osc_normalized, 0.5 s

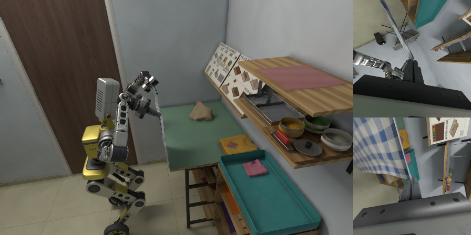R 387 -223 1239, 85 -10 -52, 52 0 85, 2. L 395 66 1239, 28 -90 -34, 77 -1 64, 2. Base. Camera 345 -1209 1826, 12 84 -53, 98 -17 -5

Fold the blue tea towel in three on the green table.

[-0.139, 0.001, -0.200, 0.000, 0.058, -0.008, 1.00, -0.140, 0.002, -0.208, -0.005, 0.041, -0.003, 1.00, 0.000, 0.000, 0.000]
